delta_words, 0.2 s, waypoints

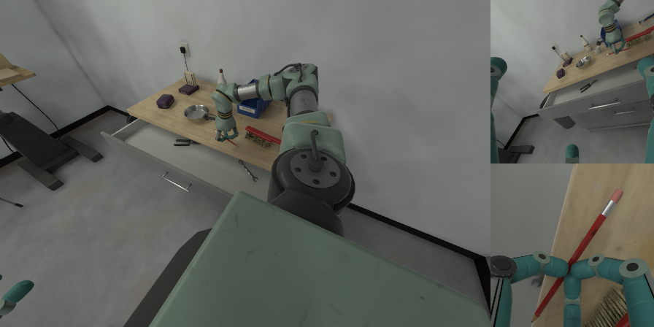R -91 549 626, -5 99 15, 66 -8 75, 3, tips 0 -13 132, 6 4 133, -7 4 132. L -383 275 24, 15 7 99, 99 6 -16, 142, tips 0 82 147, 71 -41 147, -71 -41 147. Camera 746, 0 77 64, 100 0 0

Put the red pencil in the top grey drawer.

R left 13 near 7 cw 1 close 3t500503499i496497497m503498497 L right 0 tipaway 0
